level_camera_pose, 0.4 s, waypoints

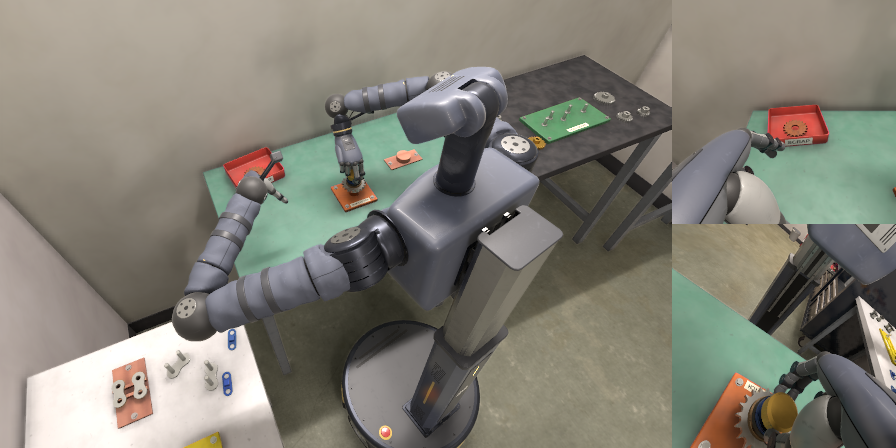R 32 930 961, 0 100 1, 34 0 -94, 35, tips 15 21 124, 24 72 125, 6 72 125, -10 40 63, -21 39 57. L -213 850 819, 37 85 38, 72 0 -69, 96, tips 15 12 123, 24 -106 124, 6 -106 126, -10 -40 66, -21 -39 59. Base. Camera 1031, -2 78 63, 100 3 0
R508733490500600501534500406035t500500500i500500500m500500500r500500500l500500500 L447713455537585538572500431096t500500500i500500500m500500500r500500500l500500500 B500500500

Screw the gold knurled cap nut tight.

R508732490501600500447500415020t502519496i499488498m500489497r500500495l501500497 L447712455t500500501i500500499l501500500
